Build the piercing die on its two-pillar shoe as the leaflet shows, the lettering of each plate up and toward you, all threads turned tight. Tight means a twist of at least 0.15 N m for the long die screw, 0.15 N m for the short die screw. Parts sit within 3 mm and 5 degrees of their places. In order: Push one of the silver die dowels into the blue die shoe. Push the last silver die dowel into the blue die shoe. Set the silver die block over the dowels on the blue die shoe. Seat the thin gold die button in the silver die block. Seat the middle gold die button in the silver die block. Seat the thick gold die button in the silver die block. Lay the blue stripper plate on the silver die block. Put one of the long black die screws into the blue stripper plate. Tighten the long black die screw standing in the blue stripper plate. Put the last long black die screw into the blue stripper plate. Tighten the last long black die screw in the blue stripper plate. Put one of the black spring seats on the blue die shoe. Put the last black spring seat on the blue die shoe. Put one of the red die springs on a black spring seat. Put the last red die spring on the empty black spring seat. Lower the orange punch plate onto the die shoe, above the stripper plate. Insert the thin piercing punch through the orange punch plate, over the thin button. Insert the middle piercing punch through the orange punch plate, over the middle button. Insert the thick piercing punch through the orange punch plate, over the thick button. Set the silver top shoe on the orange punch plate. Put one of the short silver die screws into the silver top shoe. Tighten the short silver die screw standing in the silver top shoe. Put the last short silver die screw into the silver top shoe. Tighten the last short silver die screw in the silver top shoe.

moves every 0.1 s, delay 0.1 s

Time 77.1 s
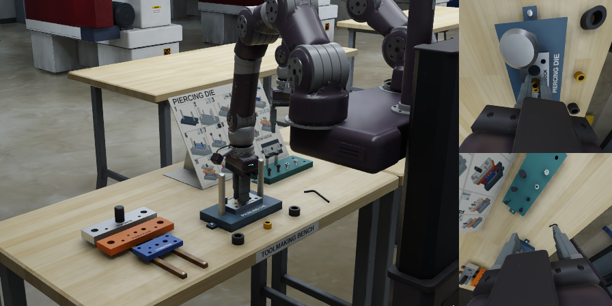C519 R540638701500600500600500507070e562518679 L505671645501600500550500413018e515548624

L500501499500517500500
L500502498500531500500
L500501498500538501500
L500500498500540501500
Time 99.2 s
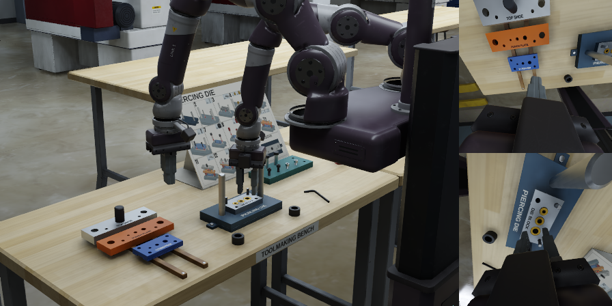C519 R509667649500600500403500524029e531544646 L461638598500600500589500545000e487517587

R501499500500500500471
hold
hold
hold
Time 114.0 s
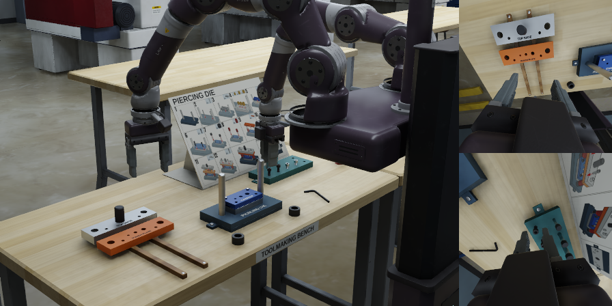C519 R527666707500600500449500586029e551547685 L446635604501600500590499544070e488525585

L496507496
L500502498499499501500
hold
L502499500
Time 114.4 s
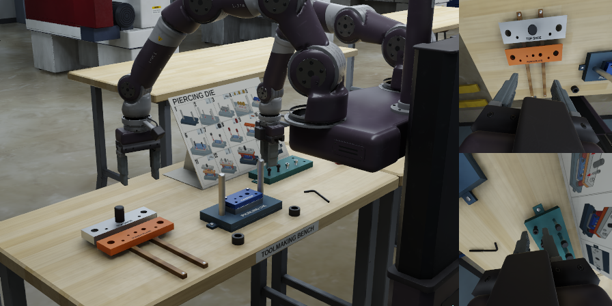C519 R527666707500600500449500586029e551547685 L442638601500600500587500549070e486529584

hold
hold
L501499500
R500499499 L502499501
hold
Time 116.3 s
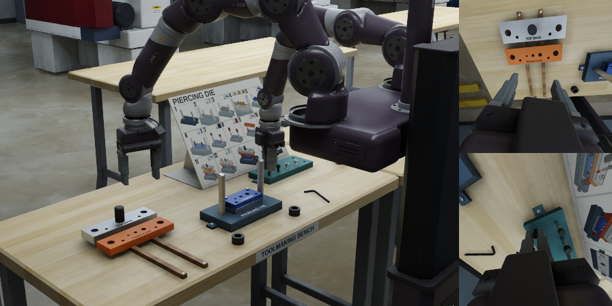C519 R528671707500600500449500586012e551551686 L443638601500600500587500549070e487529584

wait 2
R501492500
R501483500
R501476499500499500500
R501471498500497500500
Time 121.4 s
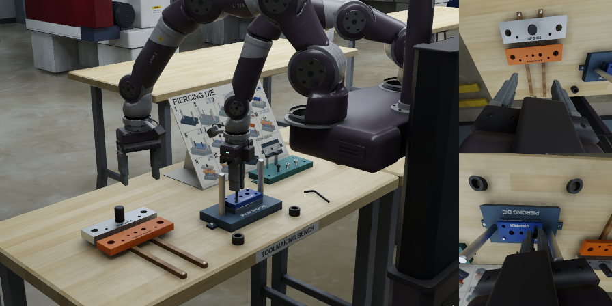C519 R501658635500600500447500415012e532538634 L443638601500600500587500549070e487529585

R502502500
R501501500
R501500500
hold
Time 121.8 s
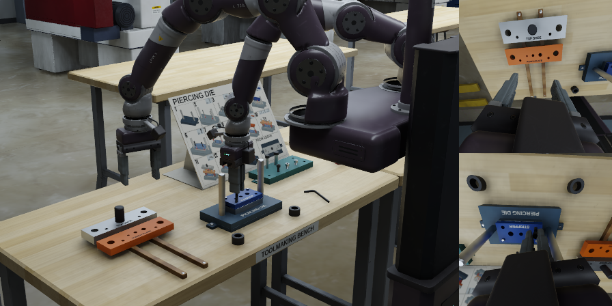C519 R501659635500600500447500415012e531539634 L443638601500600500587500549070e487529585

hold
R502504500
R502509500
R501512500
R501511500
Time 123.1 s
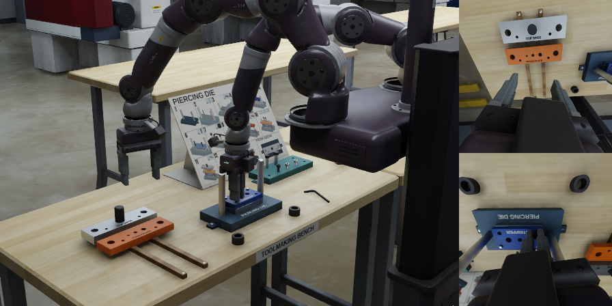C519 R501665635500600501437500423011e530544634 L443638601500600500587500549070e487529585

R501503500500559501500
R501503501500559501500
R501503501500560500500
R502503501500560500500
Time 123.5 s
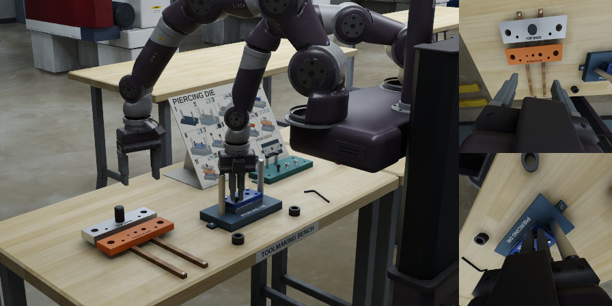C519 R501665635500600500400500498011e530544634 L443638601500600500587500549070e487529585

R502503501500560500500
R502503500500560500500
R502503500500560500500
R503503500500559500500
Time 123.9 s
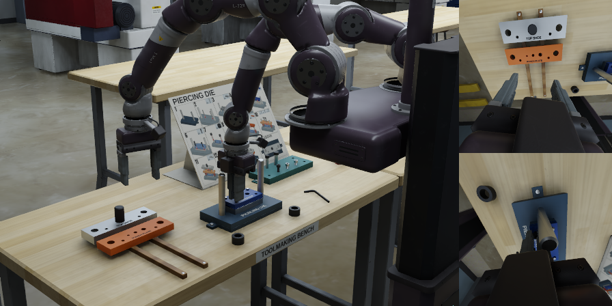C519 R501665635500600500436500576011e530545634 L443638601500600500587500549070e487529585

R503503500500560500500
R503503500500560500500
R503503499500560500500
R503503499500559500500
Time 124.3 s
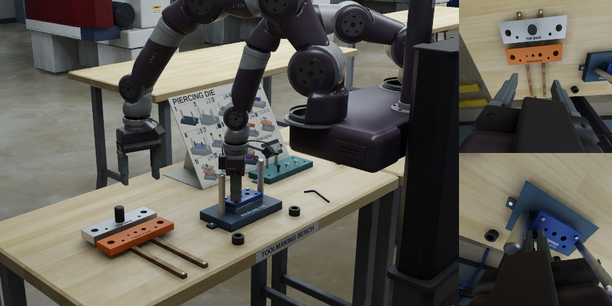C519 R501665635500600500518500598011e530545634 L443638601500600500587500549070e487529585

R503503499500559500500
R503503499500560500500
R503503499500560500500
R502503498500560501500
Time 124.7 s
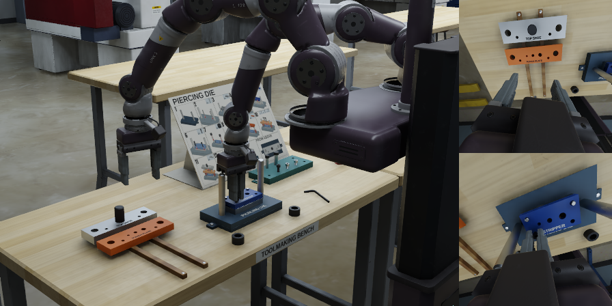C519 R501665635500600500587500549011e531545634 L443638601500600500587500549070e487529585

R502503498500560501500
R502503498499560500500
R502503498499556500510
R501503498500535500500
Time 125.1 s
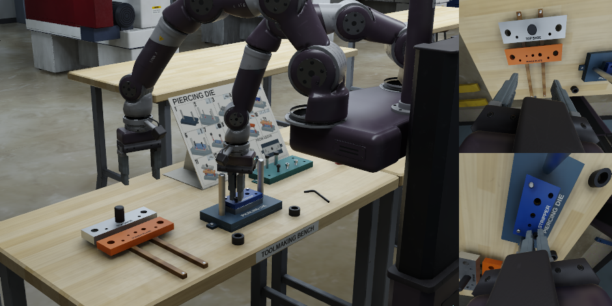C519 R501665635500600500593500464011e531545634 L443638601500600500587500549070e487529585

R501503498500513500500
hold
hold
hold
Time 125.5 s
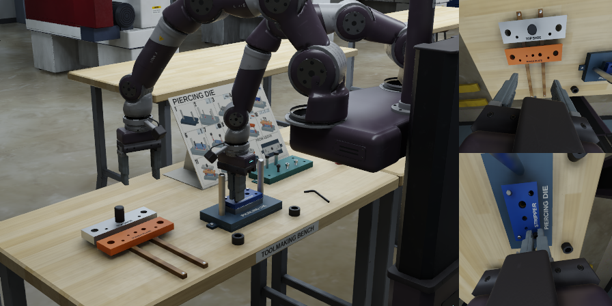C519 R501665635501600500577500437015e531545634 L443638601500600500587500549070e487529585

hold
hold
hold
hold
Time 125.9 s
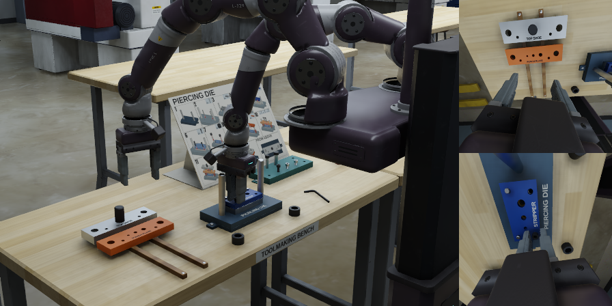C519 R501666635501600500578500437021e531546634 L443638601500600500587500549070e487529584

R502499501500477501500
R502499501500453501500
R502499501500443500500
R502499501500443500500
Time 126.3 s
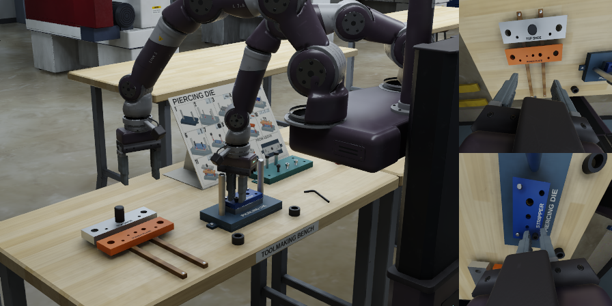C519 R501666635500600500594501466021e531545634 L443638601500600500587500549070e487529585

R502499500500443500500
R501500500500443500500
R501499500500443500500
R501499500500443500500
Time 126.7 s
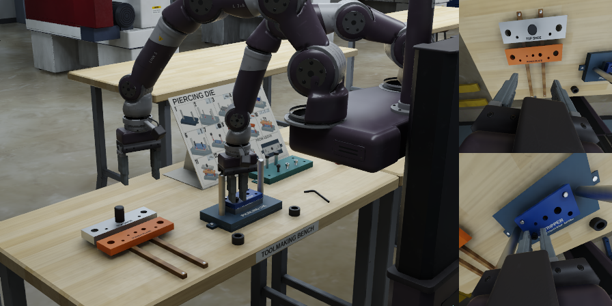C519 R501666635499600500587500549021e531545634 L443638601500600500587500549070e487529585

R501499500500443500500
R502499500500443500500
R502499500500443500500
R502499500500443500500
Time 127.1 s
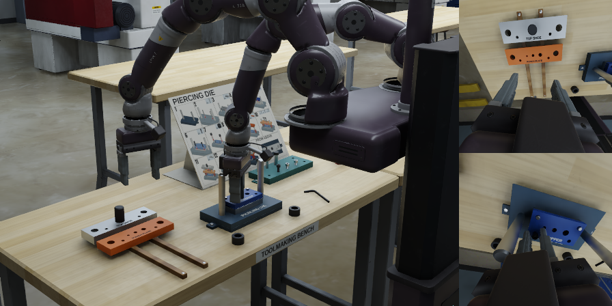C519 R501666635499600500521500598021e531545635 L443638601500600500587500549070e487529585

R501499500500443500500
R501499500500443500500
R501499500500443500500
R501499500500443500500
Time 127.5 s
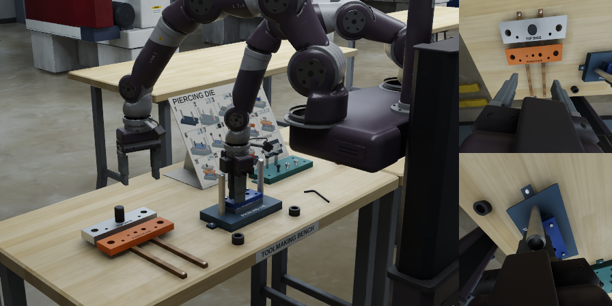C519 R501666635500600500440500580021e531546635 L443638601500600500587500549070e487529585

R502499500500443500500
R502499500500443500500
R501500500500443501500
R501500500500443501500
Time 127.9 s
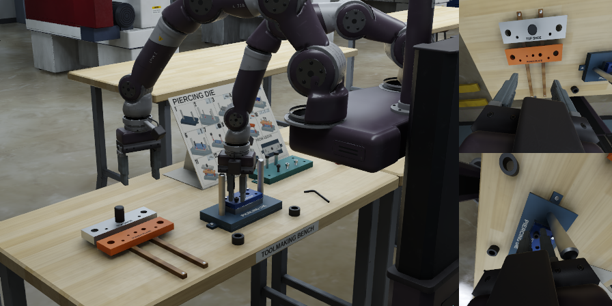C519 R501666635500600500400500508021e531546635 L443638601500600500587500549070e487529585

R502499500500443500500
R502499500500443500500
R501499500500443500500
R501499500500447501479
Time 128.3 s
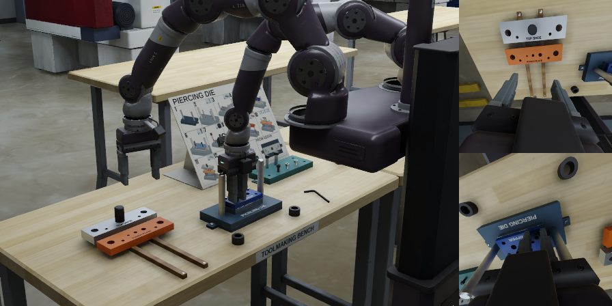C519 R501666635500600500428500430021e531546634 L443638601500600500587500549070e487529585

R501499500500467501500
R502499501500488500500
hold
R502499501500504500500
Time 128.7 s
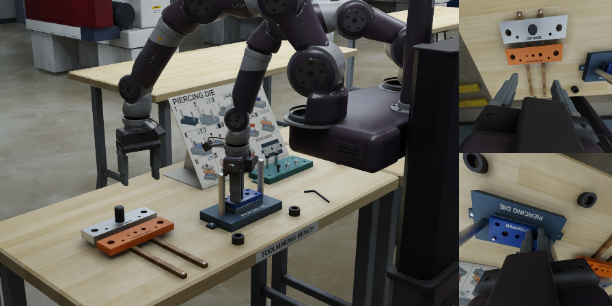C519 R501666635500600500472500404012e532546634 L443638601500600500587500549070e487529585

R502499501500524500500
R502499501500546500500
R502499501500556500500
R502499501500558500500
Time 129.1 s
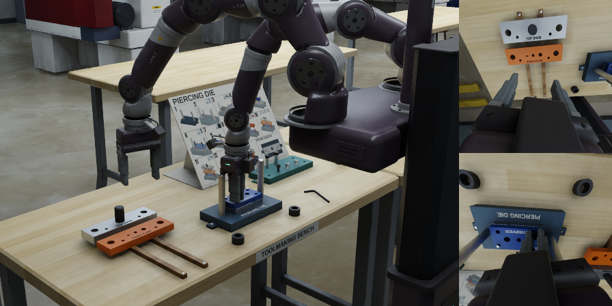C519 R501666635500600500442500419012e532546634 L443638601500600500587500549070e487529585

R502499501500558500500
R502499501500558500500
R502499501500559500500
R503499501500559500500
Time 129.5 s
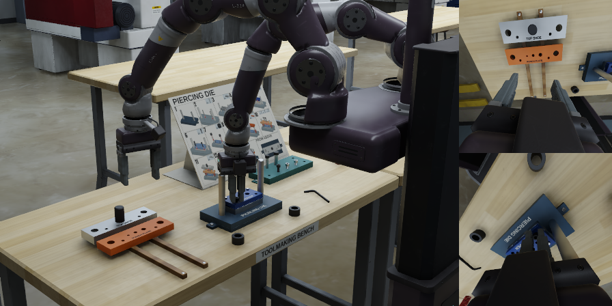C519 R501666635500600500401500490012e532546634 L443638601500600500587500549070e487529585

R503499501500558500500
R503499501500558500500
R503499501501558499500
R503499501500558499500
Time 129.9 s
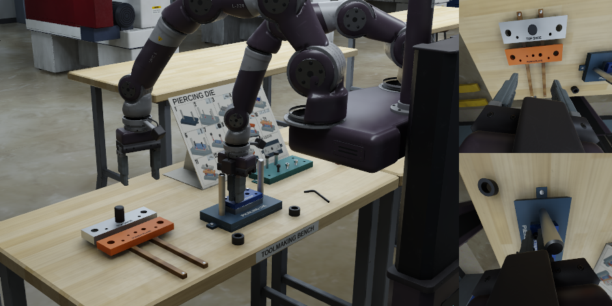C519 R501666635499600500427500568012e532546634 L443638601500600500587500549070e487529585

R503499501500558500500
R503499501500558500500
R503499501500559500500
R503499501500559500500
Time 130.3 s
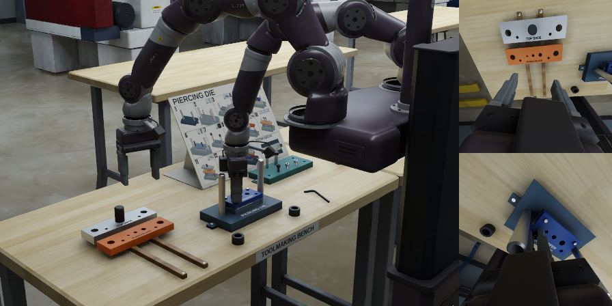C519 R501666635499600500502500600012e532546634 L443638601500600500587500549070e487529585

R503499501500558500500
R503499500500558500500
R503499500500558500500
R503499500500558500500
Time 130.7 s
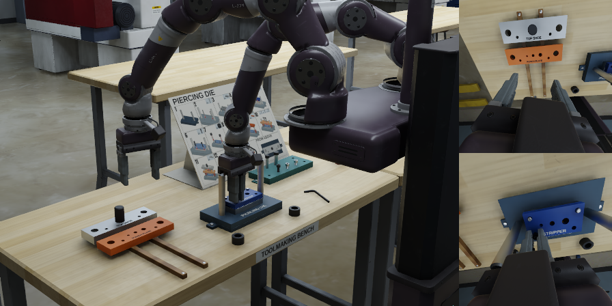C519 R501666635499600500577500564012e532546634 L443638601500600500587500549070e487529585

R503499500500559500500
R503499500500559500500
R503499500500558500500
R503499500500554500510
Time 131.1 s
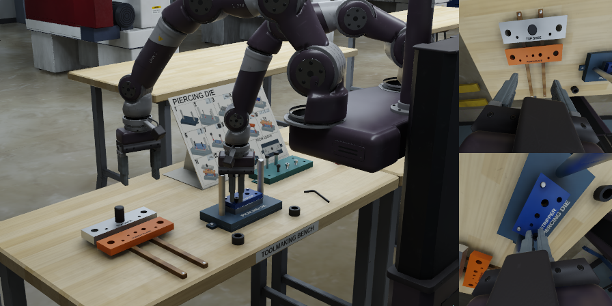C519 R501666635500600500599500484012e532546634 L443638601500600500587500549070e487529585

R502499500500535500508
hold
hold
hold
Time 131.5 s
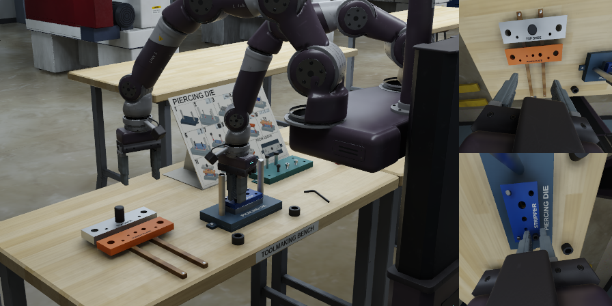C519 R501666635500600500578500437020e532546634 L443638601500600500587500549070e487529585

hold
R502499500500477500500
R502499500500453500500
R502499500500444500500
R501499500500443500500
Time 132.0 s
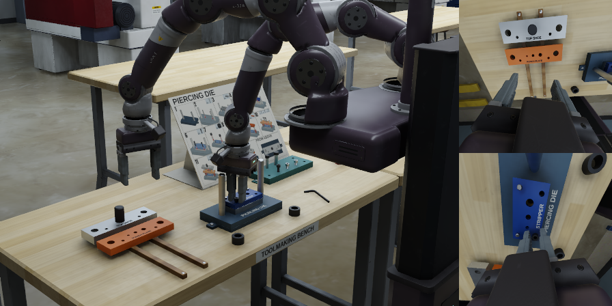C519 R501666635500600500594500466020e532546634 L443638601500600500587500549070e487529585

R501499500500443500500
R501499500499443500500
R501499500499443500500
R501499500500443500500
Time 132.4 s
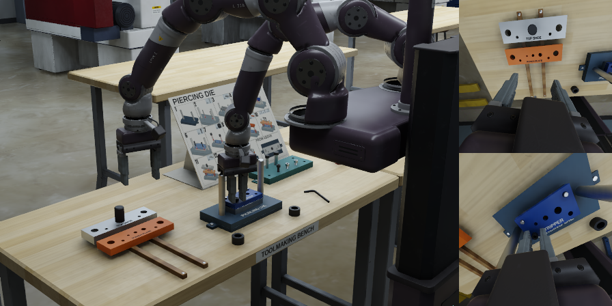C519 R501666635500600500587500549020e532546634 L443638601500600500587500549070e487529585

R501499500500443500500
R502499500500443500500
R502499500500443500500
R502499500500443500500
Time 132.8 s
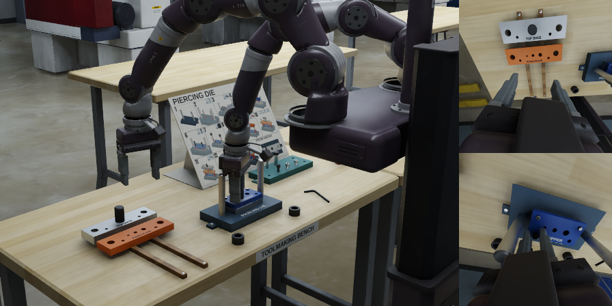C519 R501666635500600500531500595020e532546634 L443638601500600500587500549070e487529585

R501499500500443500500
R501499500500443500500
R502500500500443500500
R502500500500443500500
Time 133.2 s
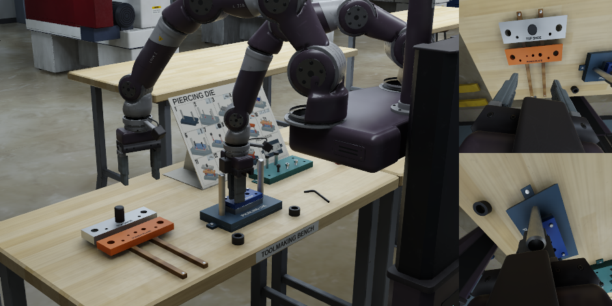C519 R501666635500600500440500580020e533546634 L443638601500600500587500549070e487529585

R502499500500443500500
R501499500500443500500
R501499500500443500500
R502499500500443500500
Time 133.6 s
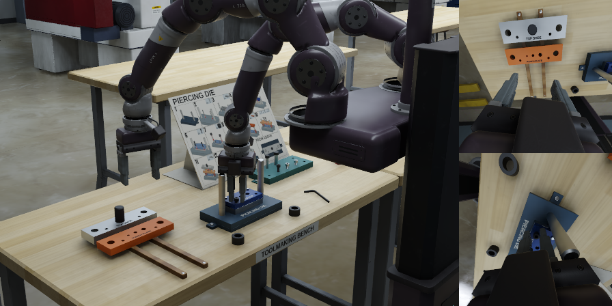C519 R501666635500600500400500508020e533547634 L443638601500600500587500549070e487529585

R502499500500443500500
R501499500500443500500
R501499501499443500500
R501499501499447500480
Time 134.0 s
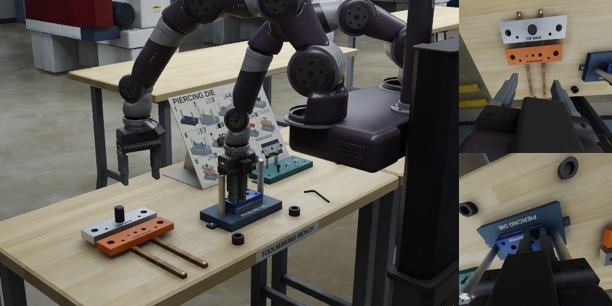C519 R501666635500600500428501430020e533547634 L443638601500600500587500549070e487529585

R501499500500467501500
R501499500500488501500
R502499501
R502499501500504500500
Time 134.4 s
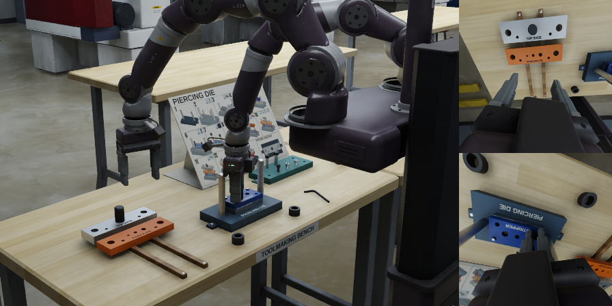C519 R501666635500600500472500404012e533547634 L443638601500600500587500549070e487529585

R502499501500524500500
R502499501500545500500
R502499501500556500500
R502499501500558500500
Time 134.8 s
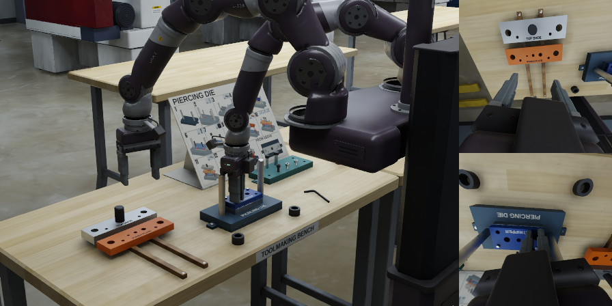C519 R501666635500600500442500419012e533547634 L443638601500600500587500549070e487529585

R502499501500558500500
R502499501500558500500
R502499501500559500500
R503499501500559500500
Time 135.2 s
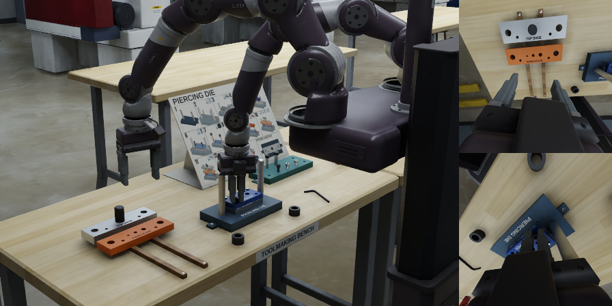C519 R501666635500600500401500489012e533547634 L443638601500600500587500549070e487529585

R503499501501558500500
R503499501501558500500
R503499501500558500500
R503499501500558500500
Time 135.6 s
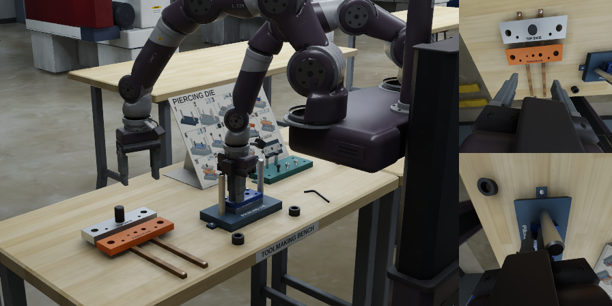C519 R501666635500600500427500568012e533547634 L443638601500600500587500549070e487529585

R503499501500558500500
R503499501500559500500
R503499501500559500500
R503499501500558500500
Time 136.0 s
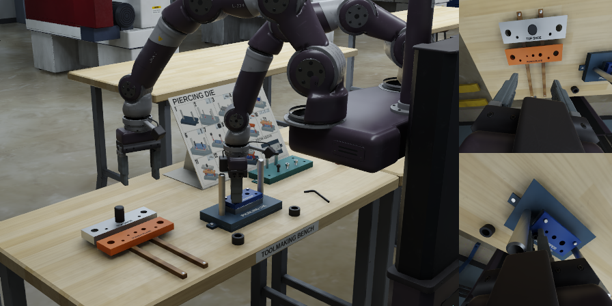C519 R501666635499600500503500600012e533547634 L443638601500600500587500549070e487529585

R503499501500558500500
R503499500500558500500
R503499500500558500500
R503499500500558500500
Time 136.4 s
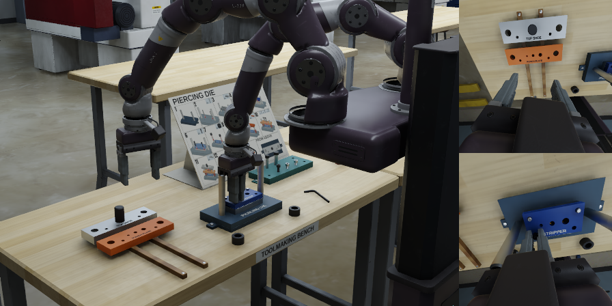C519 R501666635500600500570500571012e533547634 L443638601500600500587500549070e487529585

R503499500500558500500
R503499500500558500500
R503499500500559500500
R503499500500555500510
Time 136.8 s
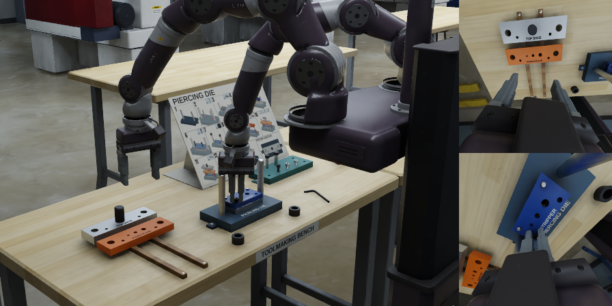C519 R501666635500600500599500484012e533547634 L443638601500600500587500549070e487529585

R502499500500535500508
hold
R501499500
hold
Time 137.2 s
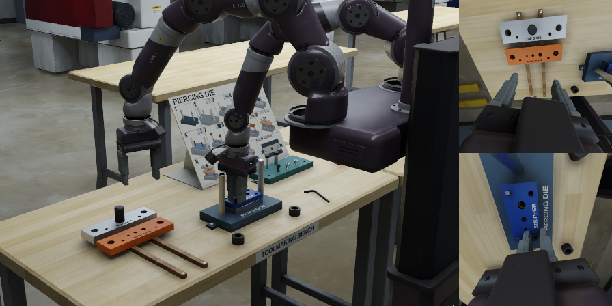C519 R501666635500600500578500437020e533547634 L443638601500600500587500549070e487529585

hold
R501499500500477500500
R501499500500453500500
R501499500500444500500
R501499500500443500500
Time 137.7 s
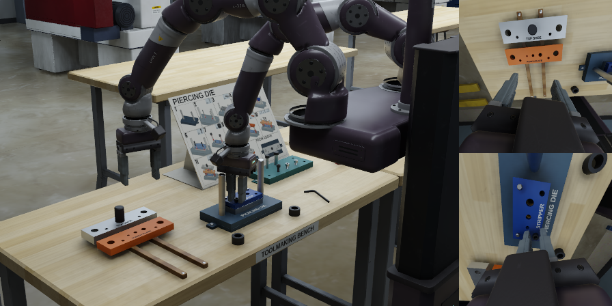C519 R501666635500600500594500466020e533547634 L443638601500600500587500549070e487529585

R502499500499443500500
R502499500499443500500
R501499501500443500500
R501499500500443500500
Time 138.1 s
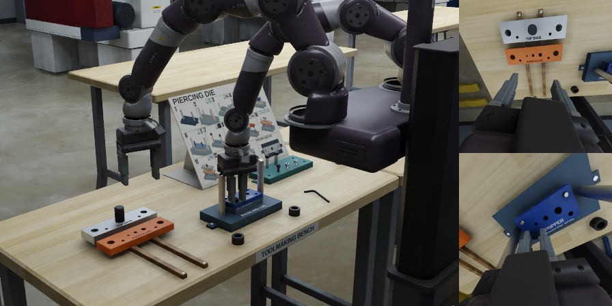C519 R501666635500600500588500548020e533547634 L443638601500600500587500549070e487529585

R502499500500443500500
R502499500500443500500
R501499500500443500500
R501499500500443500500
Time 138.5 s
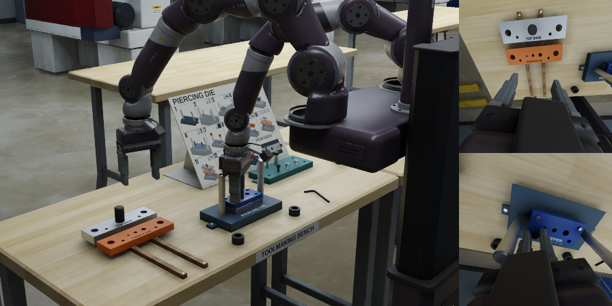C519 R501666635500600500521500598020e533547634 L443638601500600500587500549070e487529585

R502500500500443500500
R502500500500443500500
R501499500500443500500
R501499500500443500500
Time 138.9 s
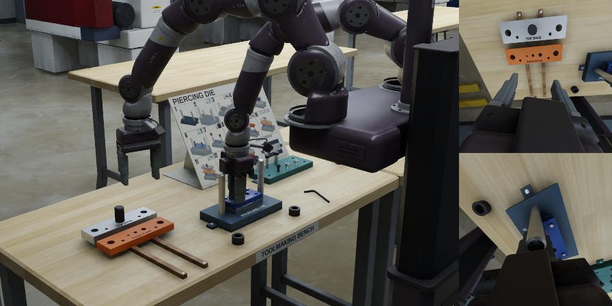C519 R501666635500600500440500580020e533547634 L443638601500600500587500549070e487529585

R502499500500443500500
R502499500500443500500
R501499500500443500500
R501499500500443500500
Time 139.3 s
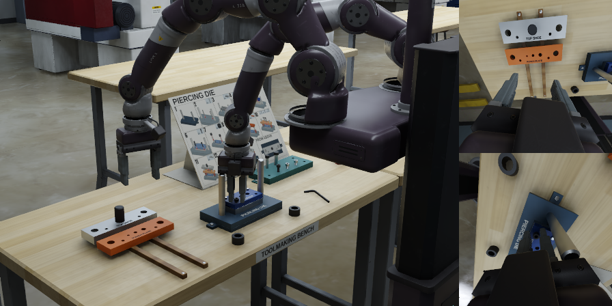C519 R501666635500600500400500508020e533547634 L443638601500600500587500549070e487529585

R502499500500443500500
R502499500500443500500
R501499500499443500500
R501499500499447500480
